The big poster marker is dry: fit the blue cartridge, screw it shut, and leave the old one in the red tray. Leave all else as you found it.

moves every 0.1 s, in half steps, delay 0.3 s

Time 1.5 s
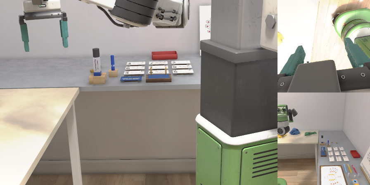C519 R435555511500600500594500533094e498521463

hold
Re496510500
Re488526500
Re484538500
R501502503500500500461e483534501
R501512522e478524506
R499528544e473524507
R498544566500502500500
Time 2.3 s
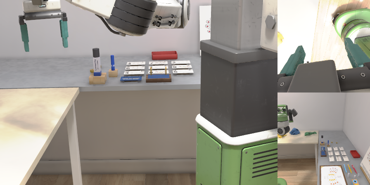C519 R435555511500600500594500533090e496526463

R498554581500504500500
R498558590
R499558592500502500500e438526530
R500556593500502500500e435520535
R504554595500504500500
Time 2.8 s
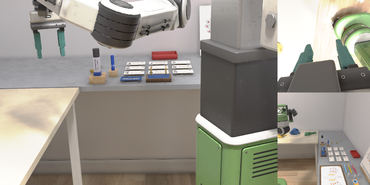C519 R435566526500600500595500532055e487533466

R504548598
R504546598502504501500e431520554
R506542599e430512563
R507538602500504500500
R507532605
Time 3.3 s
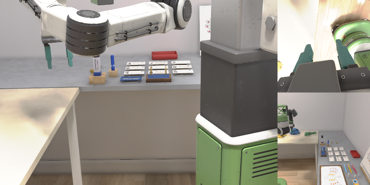C519 R435580552500600499596500529055e469540477

R510530604503504499500
R512524605502504501500e438510589
R514520606500504500500e440502597
R515514607500504500500e446502598
R518510606502504501500e455506603
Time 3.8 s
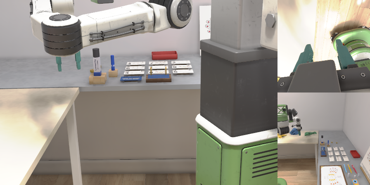C519 R437589579500600500597500526055e450544496

R518506606502504501500e461498605
R519504609e468516609
R520498607500504500500e476534614
R523494607500504500500e485532619
R524488605502504501500
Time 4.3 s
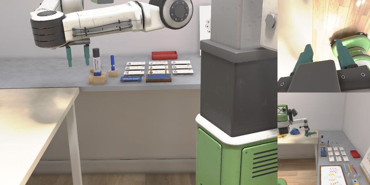C519 R441593607500600499597500523055e436544523

R524484605502504501500e497500610
R524482605502504501500e504496610
R526482604500504500500e510492608
R527480600500504500500e516492603
R524480593502504501500e521494594
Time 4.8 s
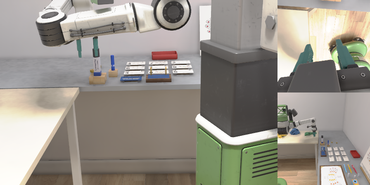C519 R447590636500600500598500519055e432549554

R517484573e520498572
R512490549502502501500e515500549
R506494525
hold
hold
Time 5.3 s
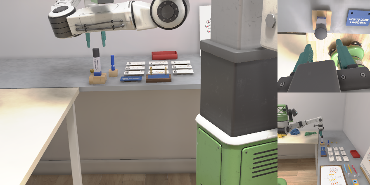C519 R453586659500600500599500517055e437547580

hold
R492512509500500500489
R484524519e502494508
R487536518e501492505
R492542509e500502500
R498542503
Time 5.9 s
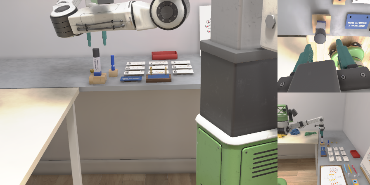C519 R453586662500600500599500516055e438547583

R500534500
R501516498
hold
R500500500
R500500500500500500460
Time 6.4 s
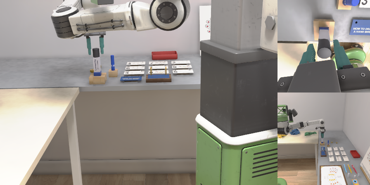C519 R451596664500600500599500516044e438549584

R500500500500500500460
R500498500500500500460
hold
R500498500500500500463
hold
hold
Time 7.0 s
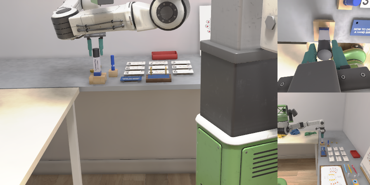C519 R451597664500600500599500516032e438549584

hold
hold
hold
hold
R500500500500458500500
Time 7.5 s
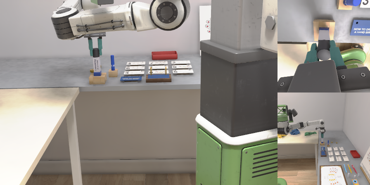C519 R451597664500600500599500516029e438549584

R500500500500416500500
R500500500500398500500e502506501
R500500500500396500500
R500500500500396500500
R500500500502396501500
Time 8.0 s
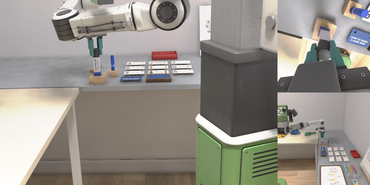C519 R451597664500600500586500552029e439551584

R500500500502396501500e498494499
R500500500500396500500e496484495
R500500500500396500500
R500500500502398501500e499504497
R500500500502398501500
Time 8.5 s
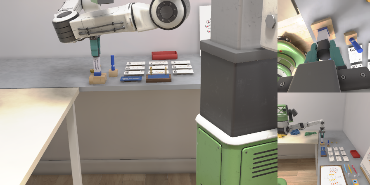C519 R451597664500600499508501600029e439552584

R500500500500396500500
R500500500500396500500
R500500500502404501510e502508501
R500500500502438501508
hold
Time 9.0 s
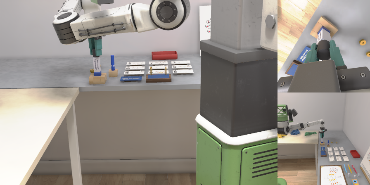C519 R451597664501600499424501565029e439553584

R500500500499496502500
hold
hold
R500498500502508501500
R500498500501544498500
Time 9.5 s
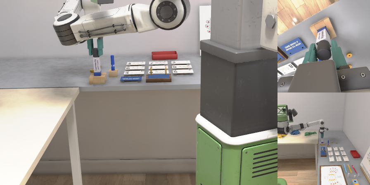C519 R451597664500600499406500533037e440555584

R500500500500584500500
R500500500500604500500e497486498
R500498500500606500500
R500498500500606500500
R500500500500608500500e497486498
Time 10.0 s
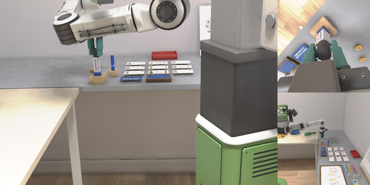C519 R451597664500600500426500568037e439554584

R500500500500608500500
R500498500500608500500
R501500498500608500500e497484498
R501498498500608500500
R500498500500608500500
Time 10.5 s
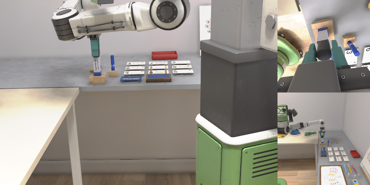C519 R451597664500600500515500599037e439550584

R502500501500608500500
R500500500500608500500e498488499
R500498500500608500500
R500498500500608500500
R500500500500608500500
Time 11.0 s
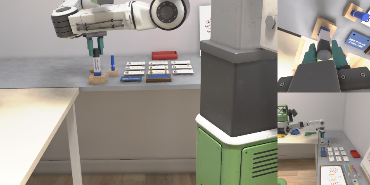C519 R452597664500600500591500542037e438548583

R500500500500606500500
R500500500500606500500
R501500498500608500500
R501500498500608500500
R500498500500608500500
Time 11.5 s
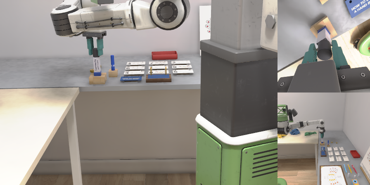C519 R451597664500600500586500448037e438547583

R500498500500608500500
R500498500500608500500
R500500500500608500500
R500500500500608500500
R500500500500608500500
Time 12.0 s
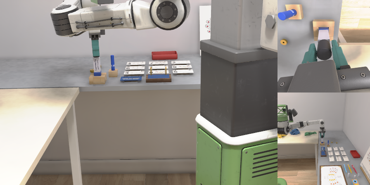C519 R451597664500600500504500400037e438547583

R500498500500608500500
R500498500500600500500
R500500500501564498500
hold
R501500498500504500500
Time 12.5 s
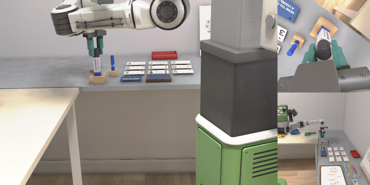C519 R451597664500600500419500441037e438546584

R501498498500500500463
hold
hold
hold
hold
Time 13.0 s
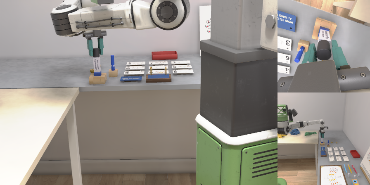C519 R451597664501600500409500458037e438546583

hold
hold
hold
R500500500500456500500
R500500500500412500500
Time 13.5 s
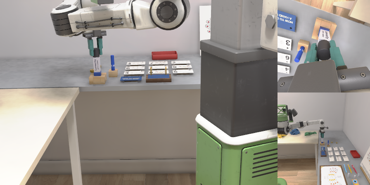C519 R451597664501600500409500458029e438546583

R502500501499394502500
R502500501499394502500e502506501
R500500500502392501500
R498500499502392501500
R500500500500392500500e502510501
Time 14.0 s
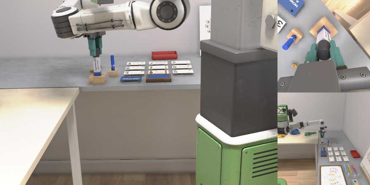C519 R451597664500600499449500414029e438548584

R500500500500392500500
R500500500500392500500
R500500500500392500500e502508501
R500500500499392502500
R500500500500392500500e498492499
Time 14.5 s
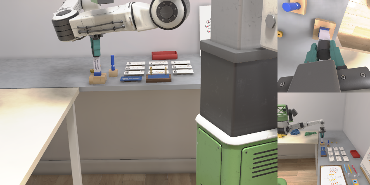C519 R451597664500600500543500410029e439551584

R500500500500392500500e497486498
R500500500500392500500
R500500500500392500500
R500500500500392500500e502508501
R500500500500392500500e499492502
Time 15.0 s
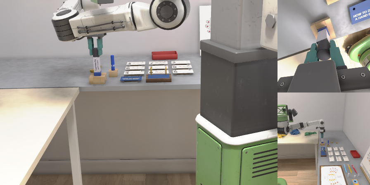C519 R451597664500600500599500486029e439551584

R500500500500392500500e497484501
R500500500500392500500
R500500500500392500500
R500500500500392500500e502510501
R500500500500392500500e498494499
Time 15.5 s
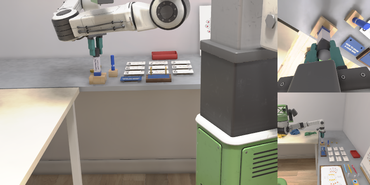C519 R451596664500600500566500575029e439551584

R500500500500392500500e497484498
R500500500500392500500
R500500500500392500500
R500500500500392500500e502510501
R500500500500392500500
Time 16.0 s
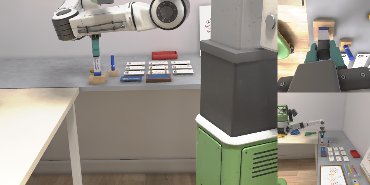C519 R451596664500600500474500597029e439550584

R500500500500400500510
R500500500500436500508
hold
hold
R500500500500500500500
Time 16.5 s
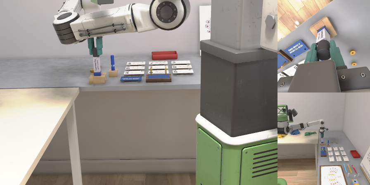C519 R451596664500600500407500537029e439553584

hold
R501500498500508500500
R501500498500544500500e496486495
R500498500500582500500
R500498500502602501500
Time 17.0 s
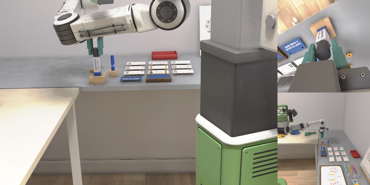C519 R451596664500600500406500533037e440554585

R502500501500608500500
R500500500500608500500e497484498
R500498500500608500500
R498498499500608500500
R500500500500608500500e498490499
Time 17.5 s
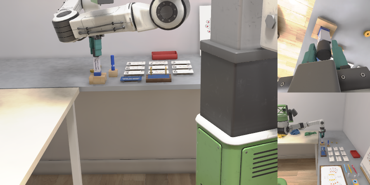C519 R451596664500600500458500591037e439552584

R500500500500608500500
R501498498500608500500
R501500498500608500500e498490499
R500498500500608500500
R500498500500608500500
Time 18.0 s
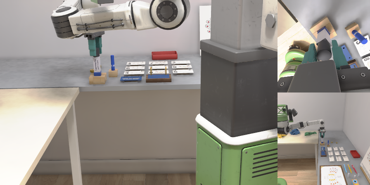C519 R451596664500600500552500585037e438548584

R502500501500606500500
R502500501500606500500
R500500500500608500500
R500498500500608500500
R500498500500608500500
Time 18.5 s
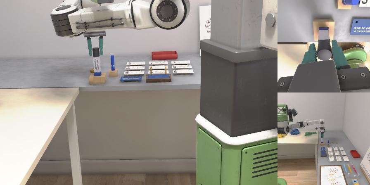C519 R451596664500600500600500505037e438547583

R500500500500608500500
R500500500500608500500
R500500500500608500500
R501498498500608500500
R501498498500608500500
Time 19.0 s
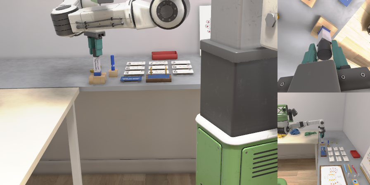C519 R451596664500600500559500419037e438547583

R500500500502608501500
R500500500500608500500
R500500500500608500500
R500498500500608500500e500506500
R500500500500600500500
